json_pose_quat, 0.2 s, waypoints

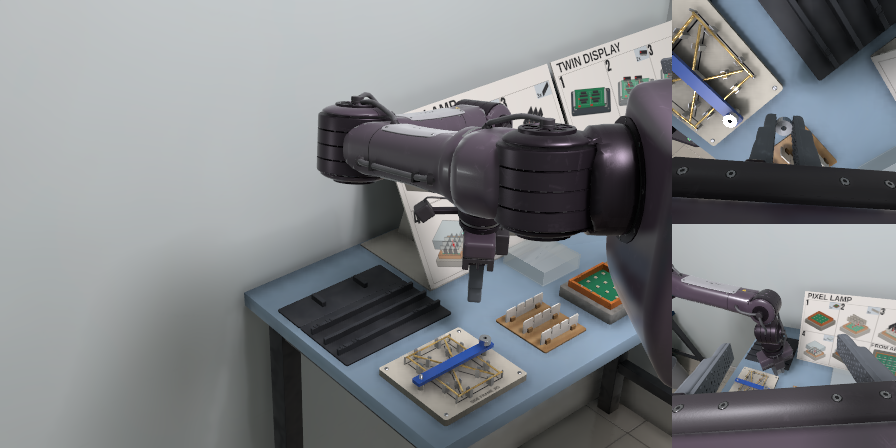R 429 -11 463, 49 79 -37, 85 -53 -2, 110. L 501 200 81, 1 0 -100, 99 -17 1, 16. Base. Camera -803 468 991, 86 -3 -51, -4 -100 0
{"right": {"position": [0.429, -0.011, 0.463], "rotation": [0.278, -0.726, -0.397, -0.488], "gripper": 0.110}, "left": {"position": [0.501, 0.200, 0.081], "rotation": [0.003, 0.764, 0.645, 0.003], "gripper": 0.016}, "base": [0.000, 0.000, 0.000]}

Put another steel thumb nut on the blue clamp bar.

{"left": {"position": [0.472, 0.219, 0.080], "rotation": [0.002, 0.610, 0.792, 0.001], "gripper": 0.000}}
